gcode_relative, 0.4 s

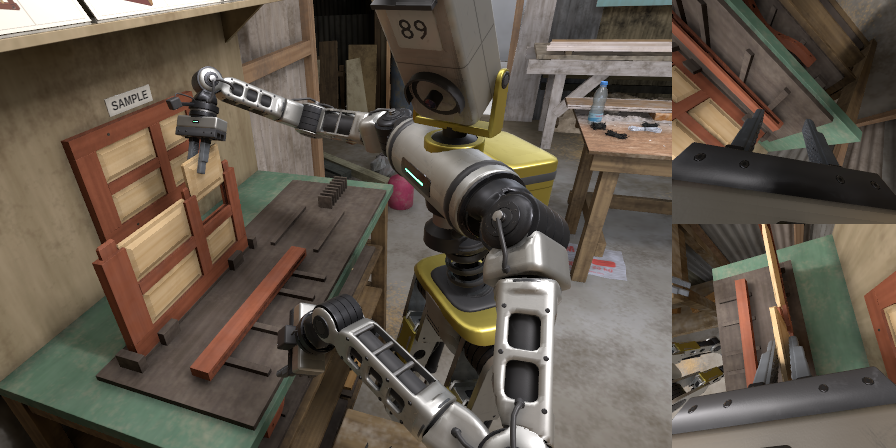R 506 -367 1152, 30 43 -85, 82 -58 -1, 16. L 393 77 941, 38 -51 -77, 24 86 -45, 54. Base. Camera 423 644 1548, -21 -83 -51, -96 27 -5

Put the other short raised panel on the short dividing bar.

T1 G91 G1 X0.0 Y0.0 Z-48.7 A0.0 B0.0 C0.0 S0.0
